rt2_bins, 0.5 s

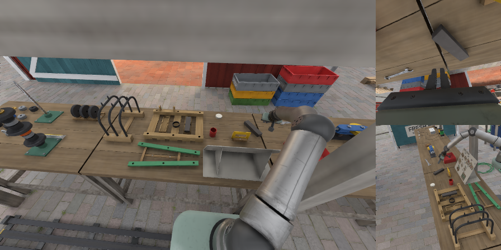R 738 -352 940, 55 -14 -82, 25 97 0, 8. Base. Camera 13 157 1600, 70 6 -72, 8 -100 0

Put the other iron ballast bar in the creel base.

0 136 147 125 128 139 179 103 128 128 128
